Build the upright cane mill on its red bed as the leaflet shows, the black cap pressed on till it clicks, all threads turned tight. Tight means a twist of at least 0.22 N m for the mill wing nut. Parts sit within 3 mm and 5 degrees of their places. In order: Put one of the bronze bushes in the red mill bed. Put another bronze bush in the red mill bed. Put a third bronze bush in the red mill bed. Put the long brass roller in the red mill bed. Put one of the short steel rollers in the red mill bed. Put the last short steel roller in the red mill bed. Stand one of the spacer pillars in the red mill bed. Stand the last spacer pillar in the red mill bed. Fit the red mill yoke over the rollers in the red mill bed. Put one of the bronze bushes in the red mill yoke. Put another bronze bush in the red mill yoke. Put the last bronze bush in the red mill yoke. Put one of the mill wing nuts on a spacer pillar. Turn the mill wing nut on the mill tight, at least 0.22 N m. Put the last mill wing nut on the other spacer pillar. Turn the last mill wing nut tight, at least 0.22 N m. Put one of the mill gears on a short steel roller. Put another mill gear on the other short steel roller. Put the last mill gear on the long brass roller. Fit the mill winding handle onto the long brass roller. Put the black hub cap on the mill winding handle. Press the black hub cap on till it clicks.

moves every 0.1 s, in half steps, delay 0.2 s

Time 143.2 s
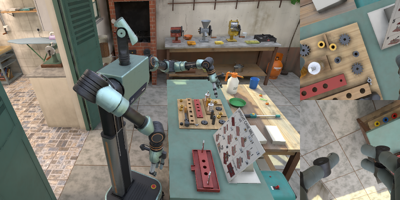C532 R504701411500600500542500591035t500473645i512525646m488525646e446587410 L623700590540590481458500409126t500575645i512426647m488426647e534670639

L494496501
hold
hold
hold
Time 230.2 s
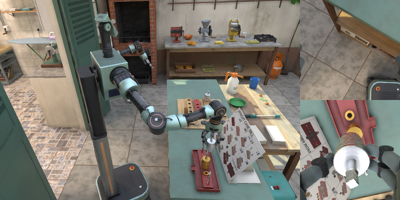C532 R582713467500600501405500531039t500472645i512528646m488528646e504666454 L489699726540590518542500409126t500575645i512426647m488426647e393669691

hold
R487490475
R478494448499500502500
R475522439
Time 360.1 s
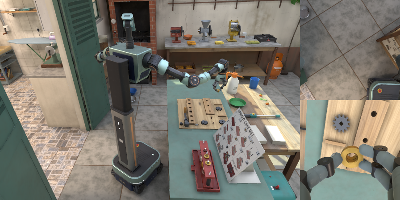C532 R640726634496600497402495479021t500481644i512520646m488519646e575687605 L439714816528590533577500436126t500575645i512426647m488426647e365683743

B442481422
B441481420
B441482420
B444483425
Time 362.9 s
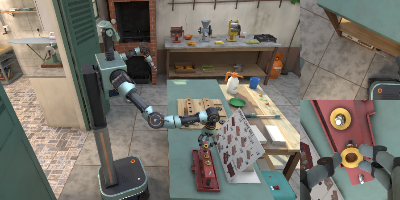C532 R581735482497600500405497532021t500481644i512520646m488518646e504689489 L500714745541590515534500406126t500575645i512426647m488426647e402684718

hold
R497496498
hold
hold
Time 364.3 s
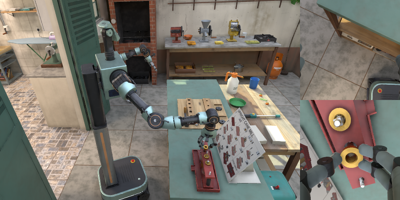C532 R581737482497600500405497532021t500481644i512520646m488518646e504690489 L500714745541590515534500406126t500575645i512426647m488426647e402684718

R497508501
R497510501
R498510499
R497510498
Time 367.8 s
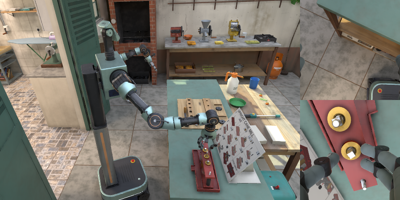C532 R581736483498600501408497538028t500477645i512522647m488522646e504689488 L500714745541590515534500406126t500575645i512426647m488426647e402684718

R494484506500590500500t500498501i500501501m500501501
R492486509502592501500i500501500
R492486509502594501500
R489486510500594500500
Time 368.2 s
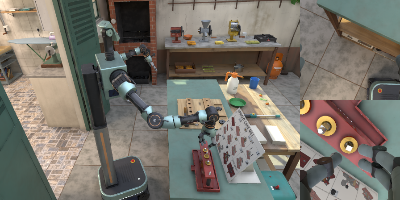C532 R581733483498600502439497579022t500480645i512519646m488519646e503688487 L500714745541590515534500406126t500575645i512426647m488426647e402684718

R488488511500594500500
R490490512502594501500
R491492514503594499500
R490494512502592501500
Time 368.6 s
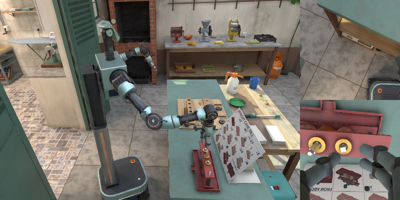C532 R579731486500600503502497600026t500478646i512521646m488521647e501688485 L500714745541590515534500406126t500575645i512426647m488426647e402684718

R490494512502594501500
R489492514502596501500
R489494514500594500500
R489494514500592500500
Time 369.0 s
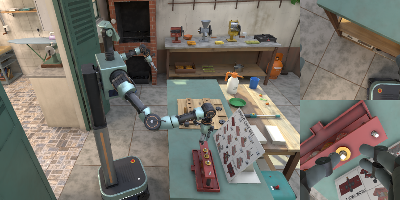C532 R578729489502600504570496572026t500478646i512521646m488521647e499688482 L500714745541590515534500406126t500575645i512426647m488426647e402684718

R489496514502594501500
R489494514502596501500
R489496514502592501500
R489496514502594501500
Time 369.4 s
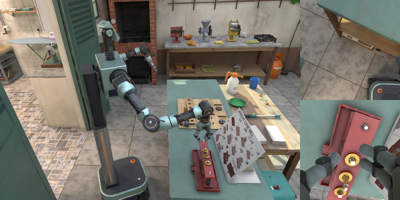C532 R576729492503600502599497513026t500478646i512521646m488521647e497689481 L500714745541590515534500406126t500575645i512426647m488426647e402684718

R489496514502594501500
R490498515502596501500
R490498515502594501500
R489498514502592501500
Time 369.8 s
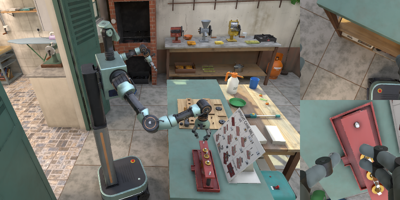C532 R574728495503600501586498448026t500478646i512521646m488521647e496690481 L500714745541590515534500406126t500575645i512426647m488426647e402684718

R489498514502592501500
R489498514502594501500
R489498514502592501500
R490498512502584501500
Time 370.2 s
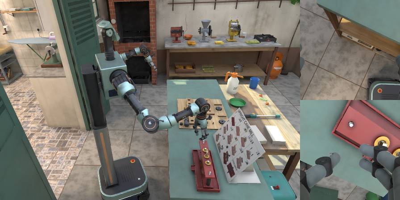C532 R573728498503600500544499410026t500478646i512521646m488521647e496691482 L500714745541590515534500406126t500575645i512426647m488426647e402684718

R493498512502574501500
R493498507502564501500
R493498507502558501500
R493498507502556501500
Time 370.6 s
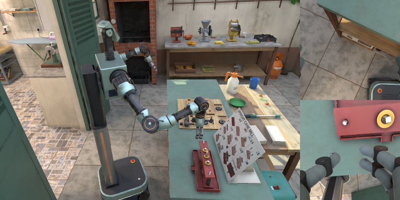C532 R571728501501600500479500402026t500478646i512521646m488521647e496692483 L500714745541590515534500406126t500575645i512426647m488426647e402684718

R493498507502552501500
R495498504502532501500
R496498502
R497498501500502500500
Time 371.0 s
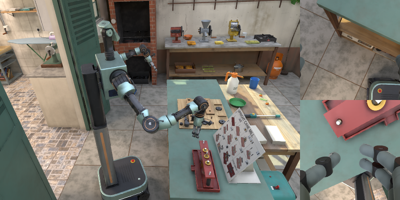C532 R570728502500600500444500417026t500478646i512521646m488521647e496692483 L500714745541590515534500406126t500575645i512426647m488426647e402684718

hold
hold
B500500501
B501502509
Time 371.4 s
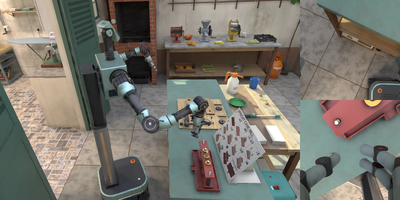C532 R570728503500600500442500418026t500478646i512521646m488521647e496693483 L500714745541590515534500406126t500575645i512426647m488426647e402684718

B502505524
B502508541
B503511555
B503513564
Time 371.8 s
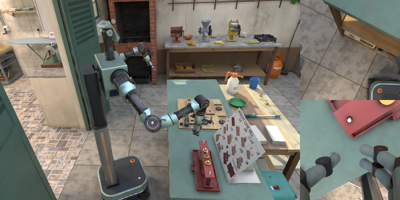C532 R575728514500600501448501415026t500478646i512521646m488521647e502693491 L490714751540590518540500408126t500575645i512426647m488426647e393684719

B504514571
B503513570
B503512563
B502510553
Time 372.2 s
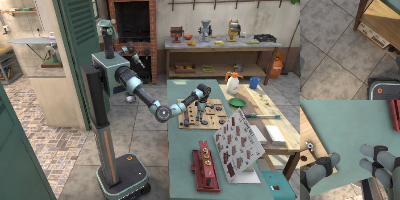C532 R584728548500600500463500407026t500478646i512521646m488521647e514693508 L460714768537590524555500416126t500575645i512426647m488426647e374684719

B502507540
B501504523
hold
L502496494
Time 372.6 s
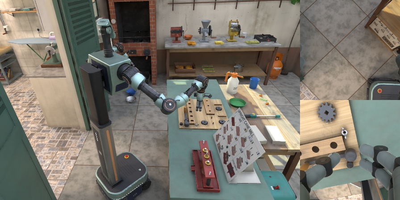C532 R586728577500600500477500403026t500478646i512521646m488521647e525693531 L432714776533590529566499425126t500575645i512426647m488426647e350684714

hold
hold
hold
hold
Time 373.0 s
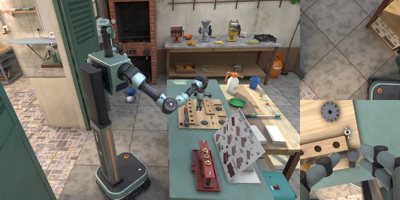C532 R587728576500600500477500403026t500478646i512521646m488521647e525693531 L432714776533590529566500425126t500575645i512426647m488426647e351684714

R497520508
R499546513
R499572513
R497588508
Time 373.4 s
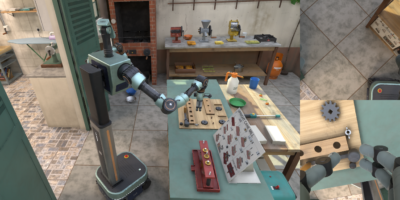C532 R586731578500600500477500403026t500478646i512521646m488521647e525694532 L432714776533590529566500425126t500575645i512426647m488426647e351684714

R498598503
R497598501
R498584499
R498570499498498499500
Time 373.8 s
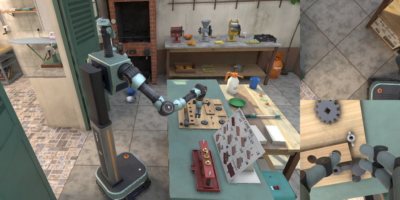C532 R587752580500600500477500403026t500478646i512521646m488521647e519703537 L432714776533590529566500425126t500575645i512426647m488426647e351684714

R498538499
R498512499
hold
hold
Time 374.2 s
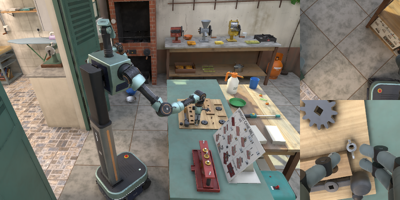C532 R586762580500600500478500402026t500478646i512521646m488521647e517706540 L432714776533590529566500425126t500575645i512426647m488426647e351684714

R498520499
R498540499503502499500
R498544499
R499532497
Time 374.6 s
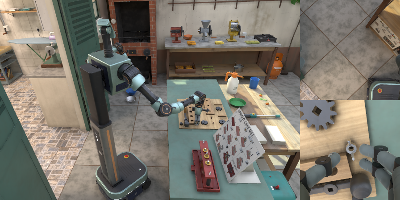C532 R586766580500600500477500403026t500478646i512521646m488521647e516707541 L432714776533590529566500425126t500575645i512426647m488426647e351684714

R498518499
hold
hold
Rt500504500i500496500m500495500
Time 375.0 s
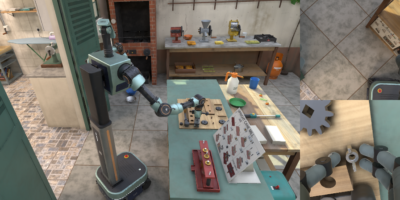C532 R586771580500600501477501403026t500478646i512521646m488521647e516708542 L432714776533590529566500425126t500575645i512426647m488426647e351684714

Rt500505500
Rt500505500i500496500m500494500
Rt500505500i500496500m500494500
Rt500505500i500496500m500495500
Rt500505500i500496500m500494500
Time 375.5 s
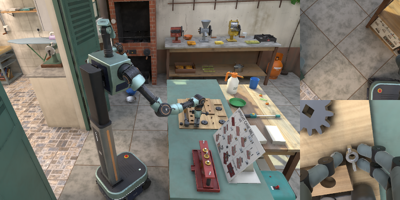C532 R586771580500600501477501403017t500482646i512517646m488516647e516708542 L432714776533590529566500425126t500575645i512426647m488426647e351684714

Rt500505500i500496500m500494500
Rt500500499i500495500m500499500
Rt500504498i500498499m500497498
Rt500509496i500495498m500494497
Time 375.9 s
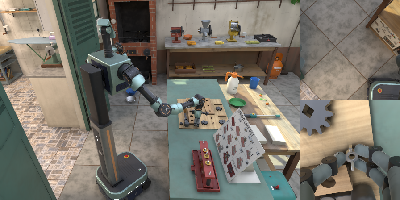C532 R586771580500600501477501403010t500486646i512514647m488512647e516708542 L432714776533590529566500425126t500575645i512426647m488426647e351684714

Rt500514495i500493497m500490496
Rt500514494i500492496m500490496
Ri500491496
Rt500512495i500490496
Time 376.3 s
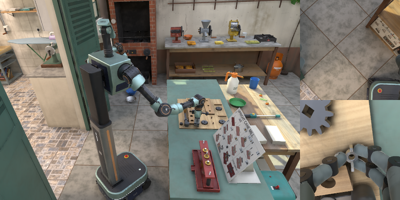C532 R586771580500600501477501403008t500487645i512513646m488511646e516708542 L432714776533590529566500425126t500575645i512426647m488426647e351684714

hold
Rt500511495
hold
hold
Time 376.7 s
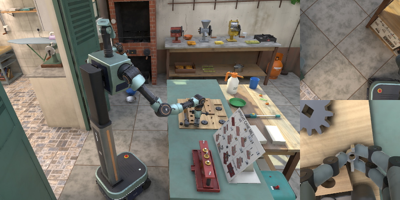C532 R586771580500600501477501403007t500488645i512513646m488511646e516708542 L432714776533590529566500425126t500575645i512426647m488426647e351684714

hold
hold
hold
hold
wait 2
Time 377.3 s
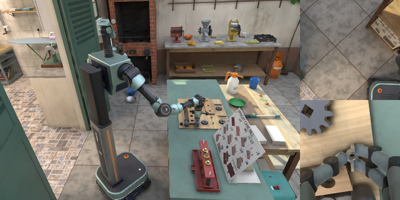C532 R586771580500600501477501403007t500488645i512513646m488511646e516708542 L432714776533590529566500425126t500575645i512426647m488426647e351684714

hold
hold
hold
hold
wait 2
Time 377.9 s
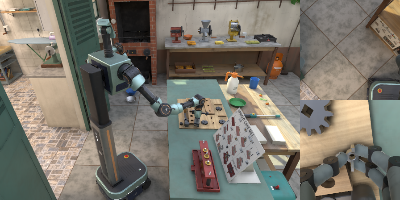C532 R586771580500600501477501403007t500488645i512513646m488511646e516708542 L432714776533590529566500425126t500575645i512426647m488426647e351684714

hold
hold
hold
hold
hold
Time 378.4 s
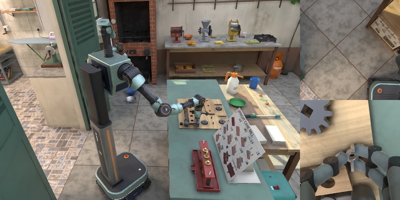C532 R586771580500600501477501403007t500488645i512513646m488511646e516708542 L432714776533590529566500425126t500575645i512426647m488426647e351684714

hold
hold
hold
hold
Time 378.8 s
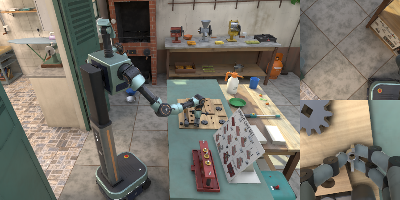C532 R586771580500600501477501403007t500488645i512513646m488511646e516708542 L432714776533590529566500425126t500575645i512426647m488426647e351684714

hold
hold
hold
hold
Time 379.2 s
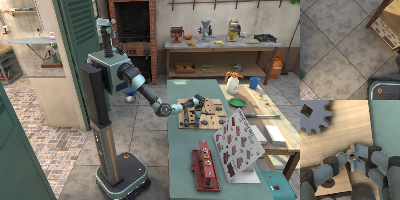C532 R586771580500600501477501403007t500488645i512513646m488511646e516708542 L432714776533590529566500425126t500575645i512426647m488426647e351684714

hold
hold
hold
hold
hold
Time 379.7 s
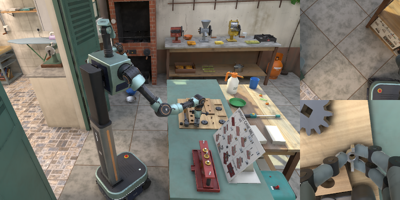C532 R586771580500600501477501403007t500488645i512513646m488511646e516708542 L432714776533590529566500425126t500575645i512426647m488426647e351684714

hold
hold
hold
hold
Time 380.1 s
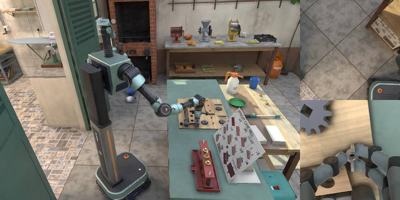C532 R586771580500600501477501403007t500488645i512513646m488511646e516708542 L432714776533590529566500425126t500575645i512426647m488426647e351684714

hold
hold
hold
hold
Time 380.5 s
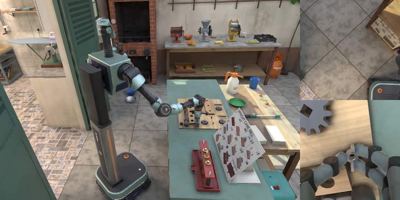C532 R586771580500600501477501403007t500488645i512513646m488511646e516708542 L432714776533590529566500425126t500575645i512426647m488426647e351684714

hold
hold
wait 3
Rt500511496i500489496
hold
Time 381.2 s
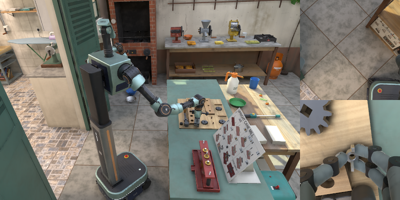C532 R586771580500600501477501403007t500488645i512513646m488511646e516708542 L432714776533590529566500425126t500575645i512426647m488426647e351684714

hold
hold
hold
hold
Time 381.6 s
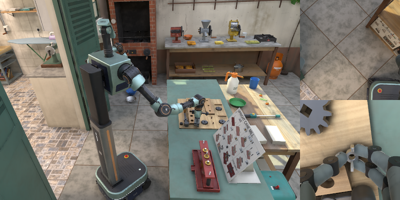C532 R586771580500600501477501403007t500488645i512513646m488510646e516708542 L432714776533590529566500425126t500575645i512426647m488426647e351684714

hold
hold
hold
hold
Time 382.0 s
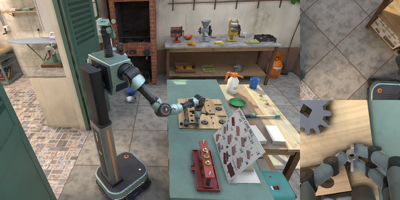C532 R586771580500600501477501403007t500488645i512513646m488510646e516708542 L432714776533590529566500425126t500575645i512426647m488426647e351684714

hold
hold
hold
hold
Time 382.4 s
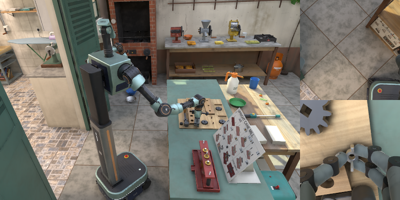C532 R586771580500600501477501403007t500488645i512513646m488510646e516708542 L432714776533590529566500425126t500575645i512426647m488426647e351684714

hold
hold
hold
hold
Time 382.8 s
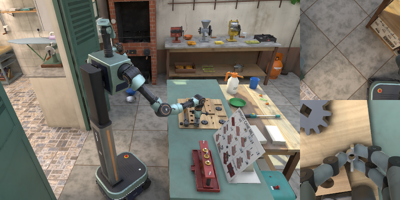C532 R586771580500600501477501403007t500488645i512513646m488510646e516708542 L432714776533590529566500425126t500575645i512426647m488426647e351684714

hold
hold
hold
hold
hold
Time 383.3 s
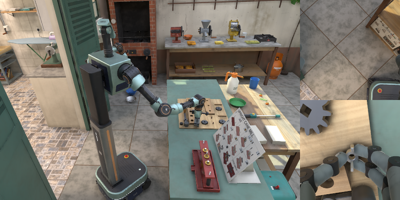C532 R586771580500600501477501403007t500488645i512513646m488510646e516708542 L432714776533590529566500425126t500575645i512426647m488426647e351684714

hold
hold
hold
hold
hold
